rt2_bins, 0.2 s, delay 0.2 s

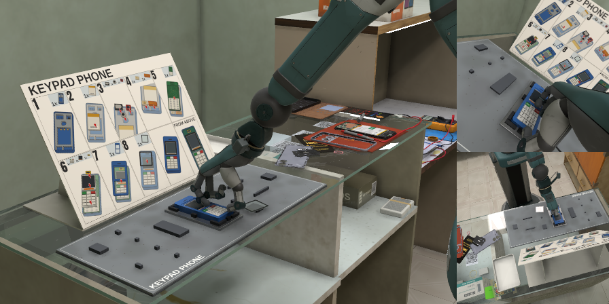R 589 58 22, -9 17 -98, 98 -18 -12, 28, tips 16 16 108, 17 76 107, 7 44 73. Camera 74 1033 534, 43 -84 -33, -89 -45 -1

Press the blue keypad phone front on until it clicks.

0 119 112 131 131 118 116 182 128 127 127 127 130 129 128 128 131
